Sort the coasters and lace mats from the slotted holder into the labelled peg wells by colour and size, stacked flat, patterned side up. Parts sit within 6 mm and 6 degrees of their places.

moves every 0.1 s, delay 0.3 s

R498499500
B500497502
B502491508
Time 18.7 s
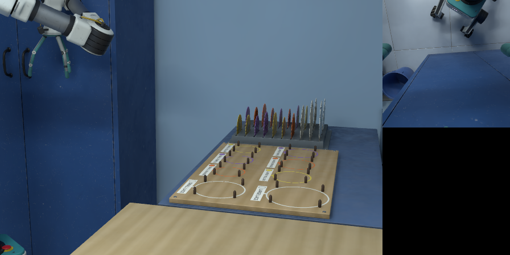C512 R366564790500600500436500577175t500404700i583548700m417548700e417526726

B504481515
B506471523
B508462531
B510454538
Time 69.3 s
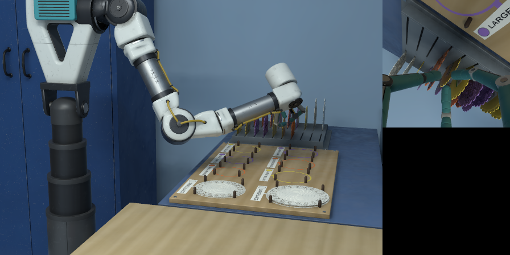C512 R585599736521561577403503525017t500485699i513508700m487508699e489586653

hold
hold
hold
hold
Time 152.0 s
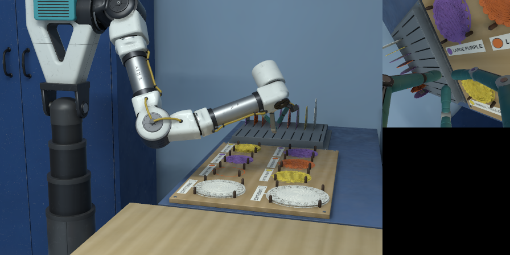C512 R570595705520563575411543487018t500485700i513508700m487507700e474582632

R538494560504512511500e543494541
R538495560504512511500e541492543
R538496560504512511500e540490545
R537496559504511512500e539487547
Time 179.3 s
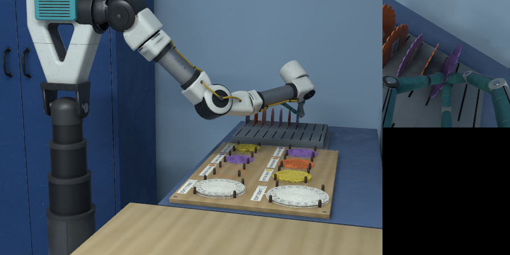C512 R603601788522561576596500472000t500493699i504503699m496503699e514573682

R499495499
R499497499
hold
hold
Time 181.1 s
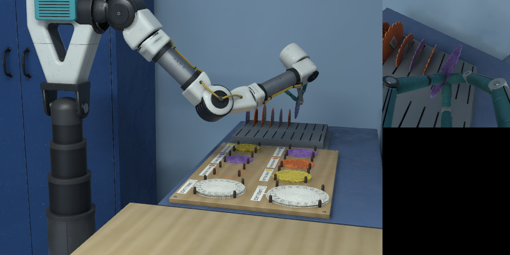C512 R600586773521562576593511465000t500493699i504503699m496503699e515572671

R493490450502513520500e497498481
R493492450502512520500e497498482
R494496449501512520500e496498482
R495498449501512520500e496498483
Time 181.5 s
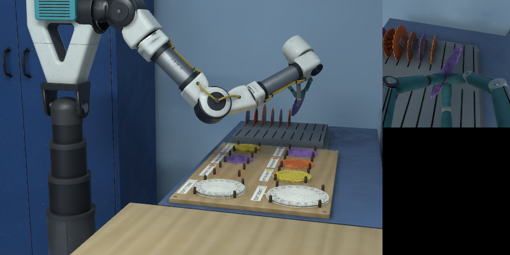C512 R597581756518565574581533452000t500493699i504503699m496503699e513572663

R495501449501513520500e495499483
R495503449502513520500e495499484
R495507450502513519500e494499484
R496509450502512519500e495498485
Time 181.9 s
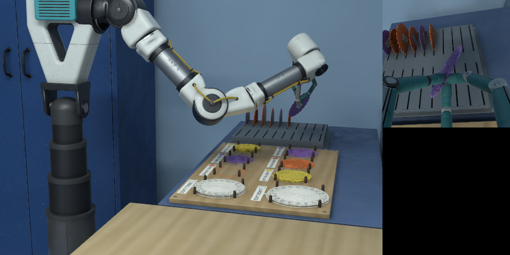C512 R596581739513567573564551442000t500493699i504503699m496503699e511572657

R496513451501513520500
R497515452502513520500
R497519454502513520500
R497524457502512519500
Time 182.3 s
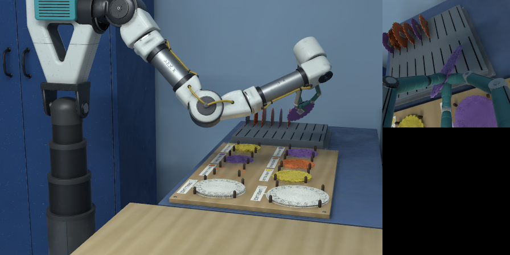C512 R594583722509567574541565436000t500493699i504503699m496503699e508572651

R498533461501512519500e496500493
R498542468501511517500e496502497
R498549480501508512500e495505502
R498552492e495506505
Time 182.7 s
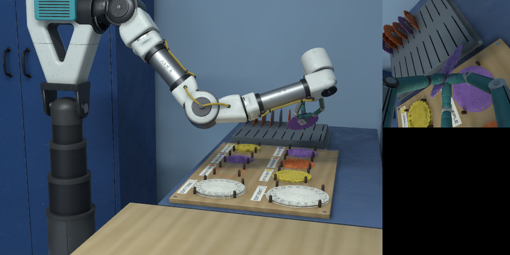C512 R593591707504567574515573433000t500493699i504503699m496503699e506572646

R498548499499502502500e496506507
R498541503t500512496i487492494m514490494
R499530503t500504499i496497498m505497498
R499520502t500499500i501500500m500500499
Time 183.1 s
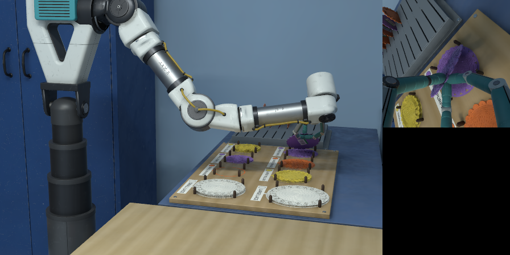C512 R593607700501566575499575434000t500493699i504503699m496503699e503574645

R499510501t500498500m499500499
Rt500498500i501499499m498499499
R499500501t500498500i502500500m498499500
R499499501500500500500t500495500i506502500m494502500
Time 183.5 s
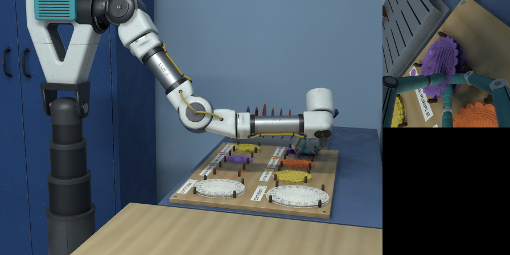C512 R593618700501567574499574433003t500492699i505506700m494506700e502576647

Rt500493500i508502500m492503500
Ri507502500
Rt500499500i503501500m498501500
hold
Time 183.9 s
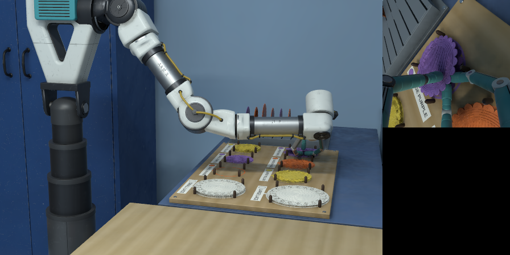C512 R593619701502567574498574433011t500487699i509507699m490507700e501576647

Rm501499500
Ri501499501
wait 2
R499498492
R499497485i502499500
R498494479
R498491481i500500499
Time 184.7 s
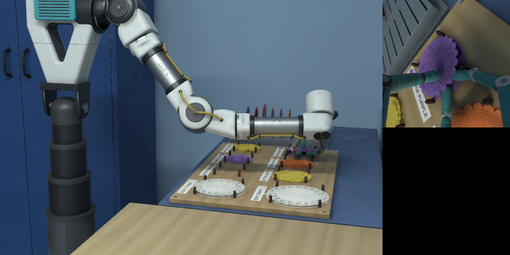C512 R593619701502567574498574433018t500484699i513508700m487508700e501576647

R500485496500499498500i499500500
R502479515500497496500e508498507
R502474535499494491500e507502514
R499472547498490486500e505505518
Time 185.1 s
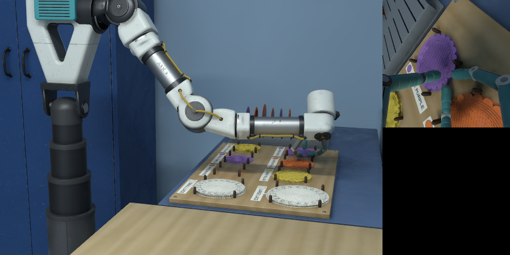C512 R593617695502567574498574433018t500484699i514507700m487508700e501575644

R496474554498488481500e501507518
R492476556498487479500e499508518
R490480556498487479500e498508517
R487482556498486479500e497508517
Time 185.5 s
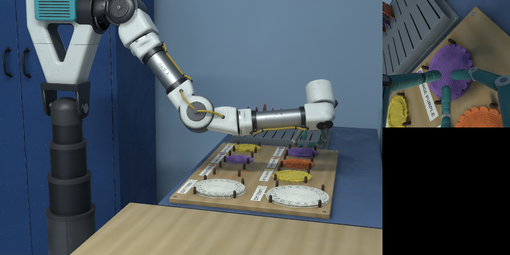C512 R594610703503567574509573433018t500484699i513507700m487508700e502576647

R486485556499486479500e497508517
R484486557499486479500e497509517
R482489556499486480500e496509517
R481490556498486480500e496508517
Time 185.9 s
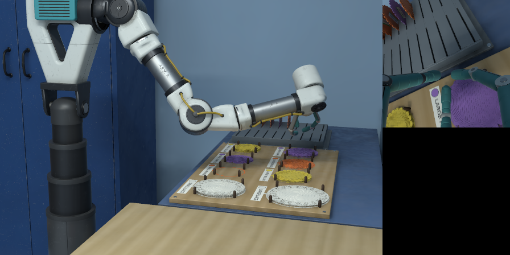C512 R592603722508568572536566434018t500484699i513507700m487508700e500579652

R481491556499486479500e496507517
R480493556498487479500e496506517
R479495556499487479500e496506517
R479495555498486479500e498505517
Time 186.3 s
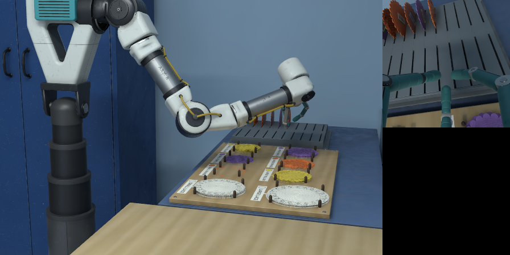C512 R586600741513567573561553441018t500484699i513507700m487508700e499582658

R479497555498486479500e498505518
R479498555499486479500e499504518
R478500555499486480500e499504519
R478501554499487480500e499503519
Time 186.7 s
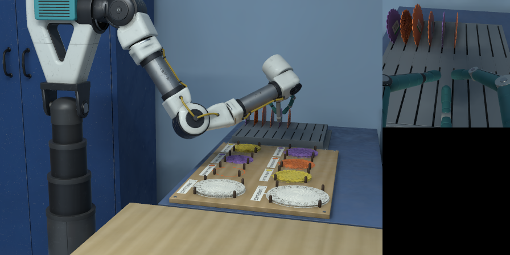C512 R580598761517566573581533451018t500484699i513507700m487508700e497584663

R480502552499489483500e500503522
R483504547499492487500e500502522
R489506536e501501520
R495507525500498497500e501500516
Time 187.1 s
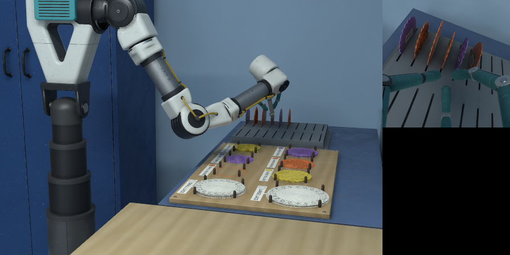C512 R574598780521563575593512465018t500484699i513507700m487508700e496586669

R498505513
hold
hold
R499499499
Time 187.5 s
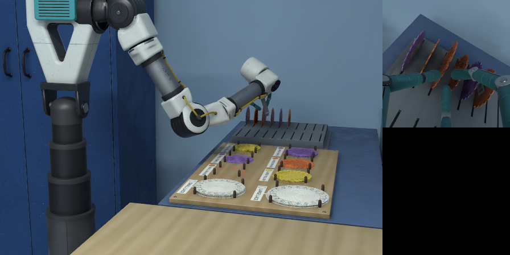C512 R570600794522561576596500472018t500484699i513507700m487508700e496586676

hold
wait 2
R500502504t500501501i497499500m503499500
R502506509t500504501i495498500m505497500
R502507511t500504500i495497500
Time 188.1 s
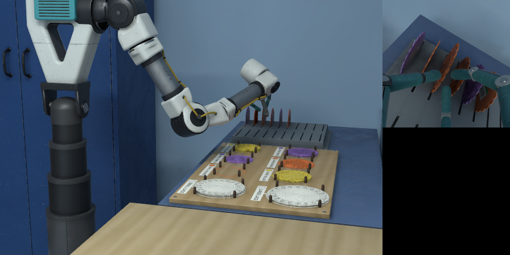C512 R570601795522561576596500472018t500484699i513507700m487508700e496586677

R502505508t500506500i495497500m505497500
R500502504500500499500t500506500i495497500m505497500
Rt500505500i495497500m505497500
Rt500502499i498498499m502499499
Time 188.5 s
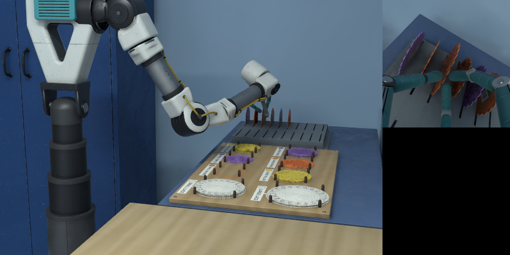C512 R571603798522561576596501472009t500488700i509505700m491505700e497586679

Rt500506497i493495496m506496496
Rt500510496i488492494m511493494
R498498499t500511496i487492494m512492495
R498493497i488492494
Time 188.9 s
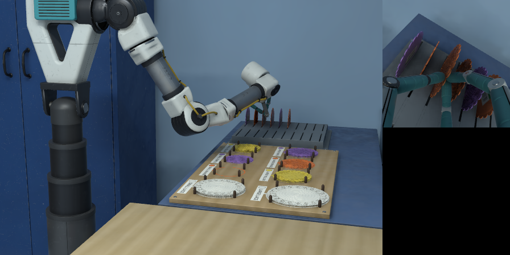C512 R571604799522561576596500472002t500491700i506504701m494504700e497586680

R497487494m512493495
R496472488e506497494
R494463483e508496491
R495467485e507496493
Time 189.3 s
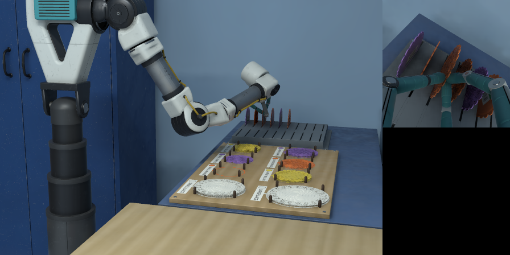C512 R571604798522561576596500472000t500492699i504503699m496503699e497586679

R496480491
hold
R499497499
R499498499
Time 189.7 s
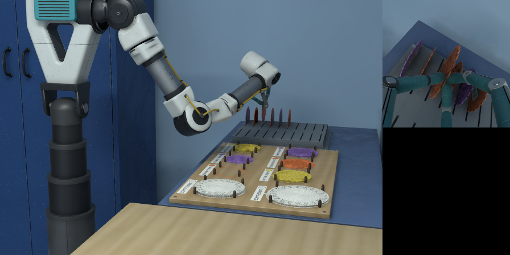C512 R570594794523561576596500472000t500492699i504503699m496503699e498585676

hold
R497495493t500514495i483490492m516490492
R495489482501501501500t500515494i482489491m517489491
R493482466501504505500e495501480
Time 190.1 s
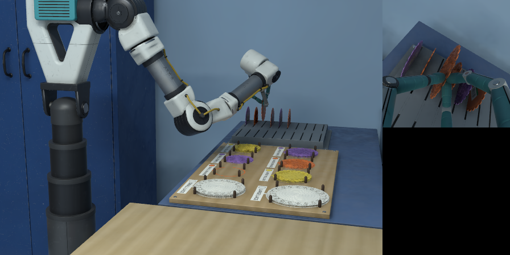C512 R570593793522561576596500472000t500492699i504503699m496503699e499585676

R492477451502508510500e491503475
R492477441503511514500e487504472
R494479436504514517500e485504471
R496482434504515518500e484503473
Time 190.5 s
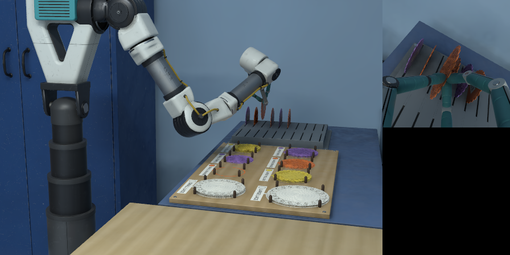C512 R568589786523561576595503469000t500493699i504503699m496503699e498585672

R499485433504516519500e485503475
R501489432504515519500e485502476
R502491432504515518500e486501477
R503494432504515518500e487500478
